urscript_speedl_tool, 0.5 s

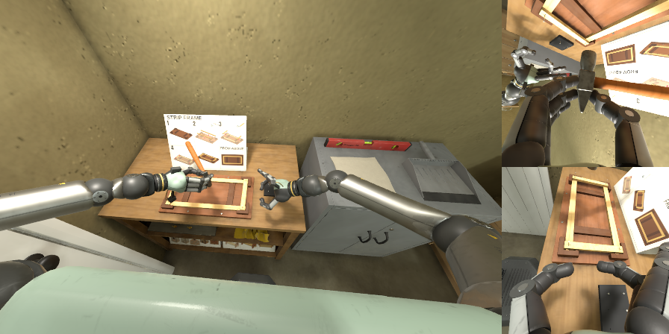R 41 647 357, -78 61 18, 3 -24 97, 31, tips 0 -25 129, 23 103 129, 0 24 131, -23 102 129. L -185 543 382, 71 49 51, -62 8 78, 13, tips 0 13 144, 23 -18 145, 0 -18 145, -23 -31 147. Base. Head 5 52. Camera 765, 0 79 62, 100 0 0

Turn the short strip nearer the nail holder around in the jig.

speedl(in_tool([-0.004, 0.034, -0.010, 0.34, -0.28, -0.56]), a=5) # right
rq_move(192) # right
set_thumb([0.000, 0.000, 0.000]) # right
set_index([0.000, 0.000, 0.000]) # right
set_middle([0.000, 0.000, 0.000]) # right
set_ring([0.000, 0.000, 0.000]) # right
speedl(in_tool([0.000, 0.000, 0.000, 0.00, 0.00, 0.00]), a=5) # left
rq_move(255) # left
set_thumb([0.000, 0.000, 0.000]) # left
set_index([0.000, 0.000, 0.000]) # left
set_middle([0.000, 0.000, 0.000]) # left
set_ring([0.000, 0.000, 0.000]) # left
set_base([0.000, 0.000, 0.000])
set_head([0.00, 0.00])
